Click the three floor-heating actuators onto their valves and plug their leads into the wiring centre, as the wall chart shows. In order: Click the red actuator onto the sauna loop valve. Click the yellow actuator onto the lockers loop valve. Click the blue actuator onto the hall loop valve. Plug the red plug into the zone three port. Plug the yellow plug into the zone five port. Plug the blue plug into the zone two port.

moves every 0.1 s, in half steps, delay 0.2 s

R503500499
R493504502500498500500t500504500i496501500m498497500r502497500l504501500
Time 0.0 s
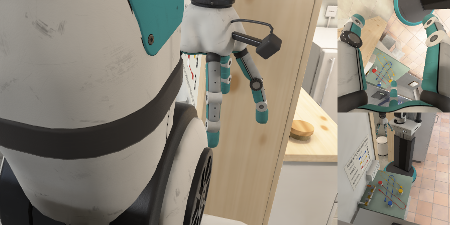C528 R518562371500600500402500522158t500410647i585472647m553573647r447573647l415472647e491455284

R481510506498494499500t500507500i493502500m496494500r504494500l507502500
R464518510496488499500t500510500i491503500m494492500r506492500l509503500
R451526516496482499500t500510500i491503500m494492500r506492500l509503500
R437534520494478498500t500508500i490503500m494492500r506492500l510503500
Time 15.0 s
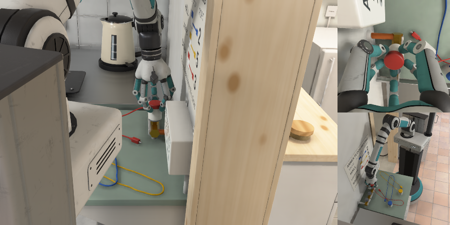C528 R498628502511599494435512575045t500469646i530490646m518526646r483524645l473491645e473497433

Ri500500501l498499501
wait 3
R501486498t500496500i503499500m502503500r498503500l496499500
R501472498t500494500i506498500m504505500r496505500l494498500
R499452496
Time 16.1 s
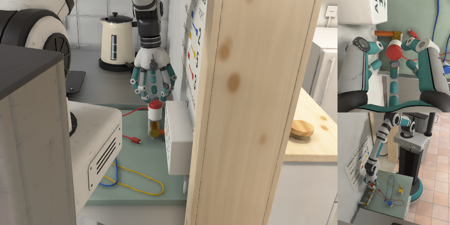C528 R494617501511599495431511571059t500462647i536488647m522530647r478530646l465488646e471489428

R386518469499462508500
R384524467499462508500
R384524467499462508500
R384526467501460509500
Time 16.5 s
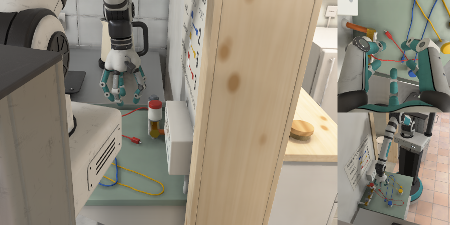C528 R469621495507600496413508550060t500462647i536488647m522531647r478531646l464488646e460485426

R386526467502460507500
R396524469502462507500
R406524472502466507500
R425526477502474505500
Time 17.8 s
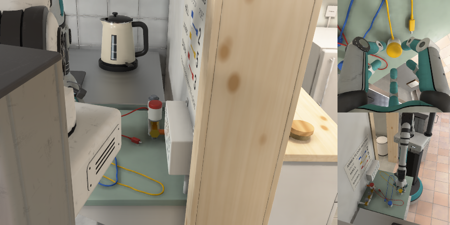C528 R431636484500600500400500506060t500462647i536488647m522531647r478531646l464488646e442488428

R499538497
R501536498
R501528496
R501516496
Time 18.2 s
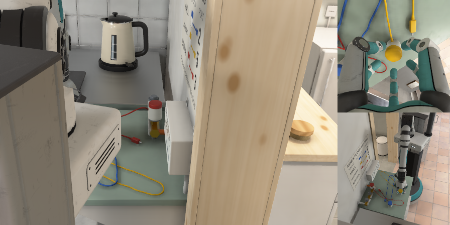C528 R430643484500600500400500506060t500462647i536488647m522531647r478531646l464488646e441494432

R501506496
hold
hold
Rt500504500i496501500m498497500r502497500l503501500
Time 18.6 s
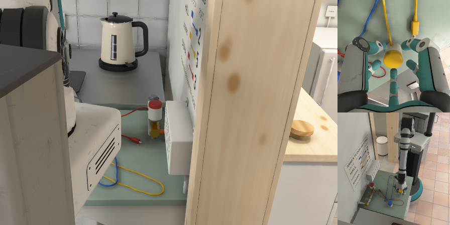C528 R430646484500600500400500506060t500462647i536488647m522531647r478531646l464488646e441496433

Rt500507500i493503500m496494500r504495500l506502500
Rt500510500i490503500m494492500r506492500l509503500
Rt500511500i489504500m493491500r506491500l511503500
Rt500505500i494502500m494492500r506491500l511503500
Rt500500499i494502500m497496500r503496500l505502500
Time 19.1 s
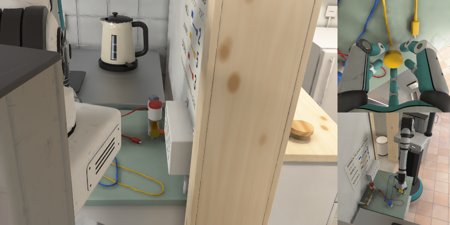C528 R430646484500600500400500506044t500471647i529491647m518525647r482525647l471490647e441496433

Rt500507497i490503496m494492496r505493496l508503496
Rt500520490i473509484m484479485r515479485l524508485
R503500499t500530482i461513470m477468471r523468471l537513471
Rt500532479i459513465m475466466r525466467l540514467
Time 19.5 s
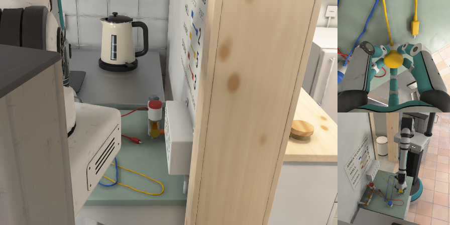C528 R430646484500600500400500506035t500475646i524492647m515521647r485521647l475492647e441496433

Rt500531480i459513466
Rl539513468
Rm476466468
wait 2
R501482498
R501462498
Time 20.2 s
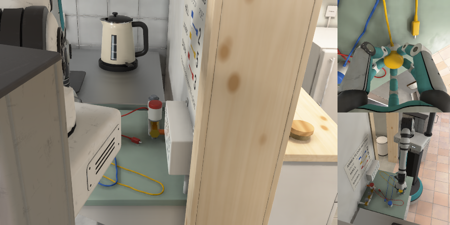C528 R430646484500600500400500506034t500476646i523493646m514520646r485520646l476492646e441496433

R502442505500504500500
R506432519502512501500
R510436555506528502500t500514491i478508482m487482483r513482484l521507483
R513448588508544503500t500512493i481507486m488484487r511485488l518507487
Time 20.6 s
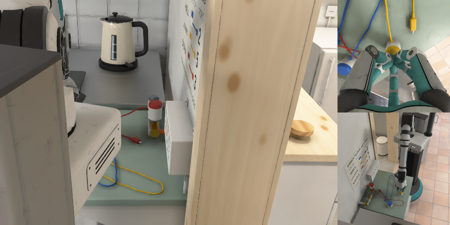C528 R430635486500600501400500510001t500491638i507497637m505506637r495506636l492497637e442489428

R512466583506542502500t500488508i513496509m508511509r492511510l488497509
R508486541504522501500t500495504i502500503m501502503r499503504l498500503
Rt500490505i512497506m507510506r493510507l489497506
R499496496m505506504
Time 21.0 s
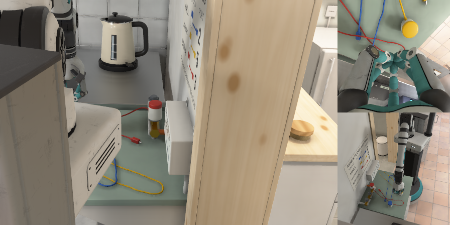C528 R432628502499600505406498535013t500484644i512496643m508511642r492511643l487496643e444490430

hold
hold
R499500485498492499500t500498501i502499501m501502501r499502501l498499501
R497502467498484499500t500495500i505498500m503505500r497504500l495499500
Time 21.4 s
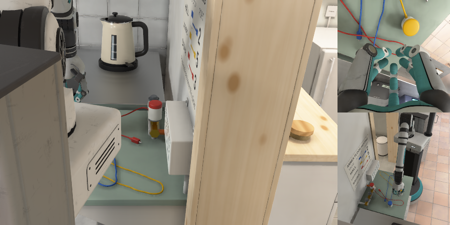C528 R432628502499600506406497535026t500479646i520494646m513517646r488517646l480493646e444490430

R492506450496474499500t500492500i508497500m505507500r495507500l492498500
R492510440494468498500t500490500i510497500m506509500r494508500l490497500
R493516444494468498500t500489500i511496500m507509500r493509500l489496500
R493524455496474501500t500491500i509497500m506508500r494508500l491497500
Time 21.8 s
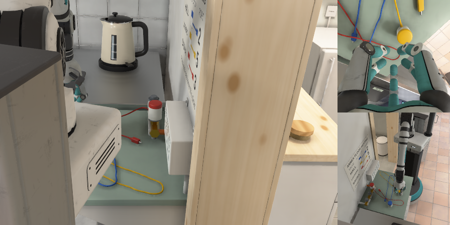C528 R431629492500600502402499518042t500470646i527491646m517523646r483523647l473491646e443487427

R497528473497486501500t500495500
R502524490
R503512497
R503502499
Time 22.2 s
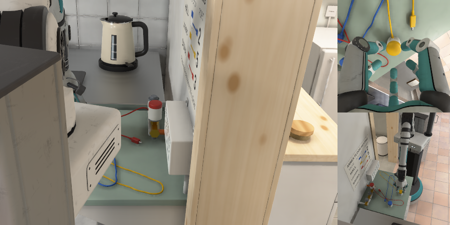C528 R430635486500600500400500506060t500462646i536488646m522531646r478531647l465488646e442489428

hold
hold
R501514496
R501532496
R501540498
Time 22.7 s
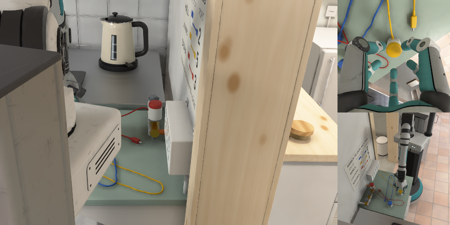C528 R430636486500600500400500506061t500462646i536488646m523531646r477531647l464488646e442490429

R501536498
R501526498
R501518496
hold
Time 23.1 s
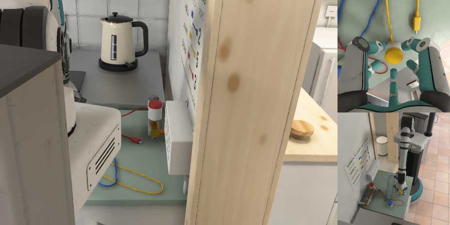C528 R430645486500600500400500506061t500462646i536488646m523531646r477531647l464488646e441496433

hold
Rt500501500i499500500m499499500r501499500
Rt500505500i496502500m497496500r503496500l504501500
Rt500508500i492503500m495494500r505493500l507502500
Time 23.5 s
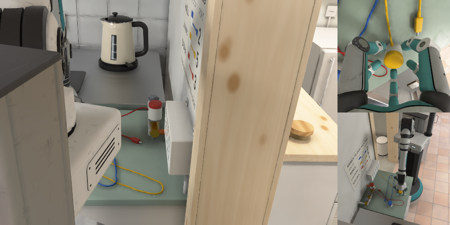C528 R430646486500600500400500506060t500462646i536488646m523531646r477531647l464488646e441497433

Rt500510500i490503500m494492500r506491500l510503500
Rt500511500i489503500m493491500r507491500l510503500
Rt500502500i496501500m497496500r501498499l505502500
Rt500508496i488504494m493490494r508489494l511504495
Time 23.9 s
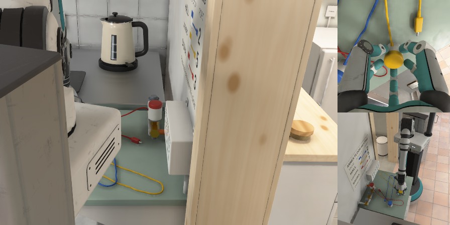C528 R430646486500600500400500506040t500473647i526491647m517523647r483523647l473491646e441497433

Rt500520488i472509482m483477482r518476481l526509483
Rt500530480i461513469m476467469r525466469l538512470
hold
Rm477469471
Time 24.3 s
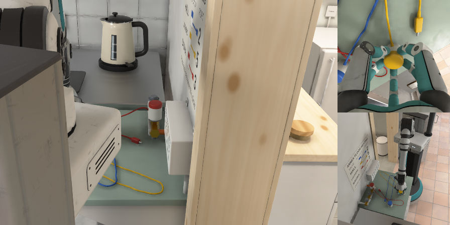C528 R430646486500600500400500506034t500475645i524492645m515520645r485520645l476492645e441497433

Rl536512472
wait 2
R501482498
R503462499
R502444505500504500500
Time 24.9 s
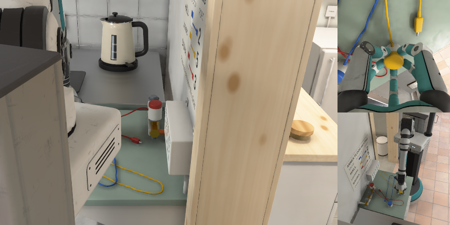C528 R430646486500600500400500506034t500476645i523493645m514521645r485520645l476492645e441496433

R506432519500512500500
R510434555504528501500
R514446586508544503500
R518460604509554503500
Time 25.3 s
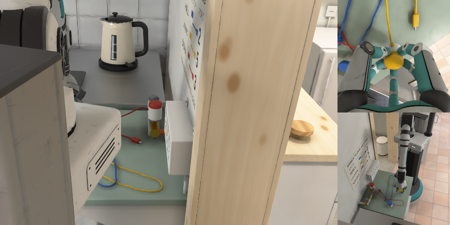C528 R430634490500600501401499513034t500476645i523493645m514521645r485520645l476492645e443489429

R519468611511560504500
R524472609511562506500
R533476603511562506500
R546478589508564507500
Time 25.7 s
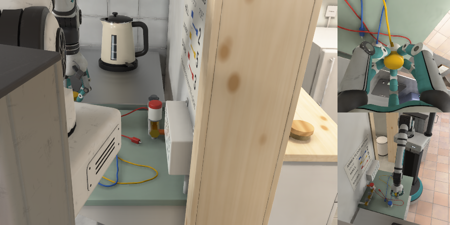C528 R434626514499600508415495552034t500476645i523493645m514521645r485520645l476492645e446496434

R558478570505566508500
R574478544504568508500
R589480519500566506500i463511470m478468471
R601482496496564505500
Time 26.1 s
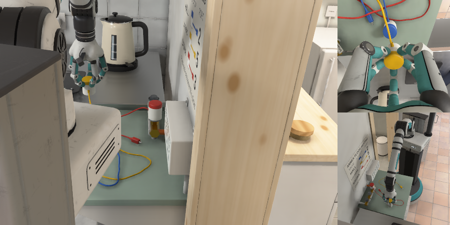C528 R444621532499599513451488586034t500476645i523493645m514521645r485520645l476492645e452504438

R608484477492564505500
R611486464490562505500
R611486457490558503500
R602486458491552501500
